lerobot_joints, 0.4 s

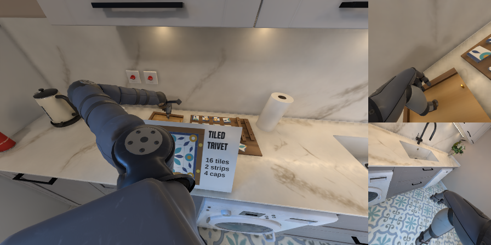R joints 13 62 27 121 68 -103 16, 425 -439 278, 0 0 -100, 100 0 0, 96, tips 15 -12 123, 21 106 124, 4 106 125, -13 107 122, -28 104 102. L joints 83 117 -111 98 52 -39 64, 259 720 58, 0 0 -100, -51 -86 0, 24, tips 15 -19 124, 16 -74 125, 6 -43 75, -10 -40 66, -21 -39 59. Torso joints 826. Base. Head 66 43. Camera 84 75 602, 30 67 -68, 91 -41 0
{"right_j1.pos": 12.5, "right_j2.pos": 61.9, "right_j3.pos": 27.1, "right_j4.pos": 121.0, "right_j5.pos": 67.9, "right_j6.pos": -102.6, "right_j7.pos": 16.1, "right_grip.pos": 100, "right_thumb_x.pos": 14.9, "right_thumb_y.pos": -12.0, "right_thumb_z.pos": 123.1, "right_index_x.pos": 21.1, "right_index_y.pos": 105.6, "right_index_z.pos": 124.2, "right_middle_x.pos": 3.9, "right_middle_y.pos": 106.3, "right_middle_z.pos": 125.3, "right_ring_x.pos": -12.6, "right_ring_y.pos": 106.7, "right_ring_z.pos": 121.6, "right_little_x.pos": -28.2, "right_little_y.pos": 104.4, "right_little_z.pos": 102.2, "left_j1.pos": 83.4, "left_j2.pos": 116.7, "left_j3.pos": -110.9, "left_j4.pos": 97.7, "left_j5.pos": 52.2, "left_j6.pos": -39.4, "left_j7.pos": 64.4, "left_grip.pos": 25, "left_thumb_x.pos": 15.1, "left_thumb_y.pos": -19.5, "left_thumb_z.pos": 123.9, "left_index_x.pos": 15.5, "left_index_y.pos": -74.2, "left_index_z.pos": 125.1, "left_middle_x.pos": 6.4, "left_middle_y.pos": -43.5, "left_middle_z.pos": 74.9, "left_ring_x.pos": -9.7, "left_ring_y.pos": -40.2, "left_ring_z.pos": 66.4, "left_little_x.pos": -21.4, "left_little_y.pos": -39.0, "left_little_z.pos": 59.2, "t1.pos": 826.2, "forward.pos": 0.0, "left.pos": 0.0, "turn_left.pos": 0.0, "pan.pos": 65.9, "tilt.pos": 43.1}

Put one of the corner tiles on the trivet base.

{"right_j1.pos": 12.6, "right_j2.pos": 62.0, "right_j3.pos": 26.9, "right_j4.pos": 121.0, "right_j5.pos": 67.9, "right_j6.pos": -102.5, "right_j7.pos": 16.2, "right_grip.pos": 100, "right_thumb_x.pos": 14.9, "right_thumb_y.pos": -12.0, "right_thumb_z.pos": 123.1, "right_index_x.pos": 21.1, "right_index_y.pos": 105.6, "right_index_z.pos": 124.2, "right_middle_x.pos": 3.9, "right_middle_y.pos": 106.3, "right_middle_z.pos": 125.3, "right_ring_x.pos": -12.6, "right_ring_y.pos": 106.7, "right_ring_z.pos": 121.6, "right_little_x.pos": -28.2, "right_little_y.pos": 104.3, "right_little_z.pos": 102.2, "left_j1.pos": 79.5, "left_j2.pos": 113.0, "left_j3.pos": -107.2, "left_j4.pos": 95.7, "left_j5.pos": 62.3, "left_j6.pos": -32.5, "left_j7.pos": 47.1, "left_grip.pos": 41, "left_thumb_x.pos": 15.1, "left_thumb_y.pos": -9.4, "left_thumb_z.pos": 123.9, "left_index_x.pos": 15.5, "left_index_y.pos": -84.2, "left_index_z.pos": 125.1, "left_middle_x.pos": 6.4, "left_middle_y.pos": -42.8, "left_middle_z.pos": 74.4, "left_ring_x.pos": -9.7, "left_ring_y.pos": -39.5, "left_ring_z.pos": 66.1, "left_little_x.pos": -21.2, "left_little_y.pos": -39.0, "left_little_z.pos": 59.1, "t1.pos": 826.2, "forward.pos": 0.0, "left.pos": 0.0, "turn_left.pos": 0.0, "pan.pos": 65.9, "tilt.pos": 43.1}
